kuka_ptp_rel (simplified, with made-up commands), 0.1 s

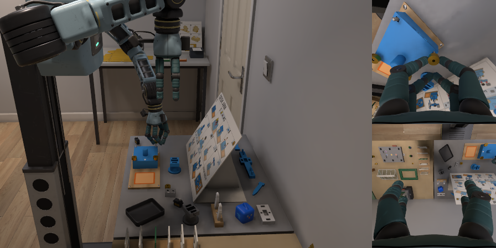R joints 1 96 18 128 -73 101 130, 343 -337 1292, 0 0 -100, 0 100 0, 112, tips 19 -66 131, 19 66 131, -19 66 131, -19 -66 131. L joints 34 48 -88 109 -144 58 118, 314 135 883, 10 -14 -98, 71 71 -3, 16, tips 19 15 131, 19 -17 131, -19 -8 131, -19 4 131. Torso joints 919. Base. Camera 329 -1145 1572, 7 90 -43, 100 -7 2

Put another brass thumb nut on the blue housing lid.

L: PTP_REL {A1 0.04, A2 -0.06, A3 0.03, A4 -0.21, A5 0.12, A6 -0.09, A7 -0.15}
L: GRIP(0.3)
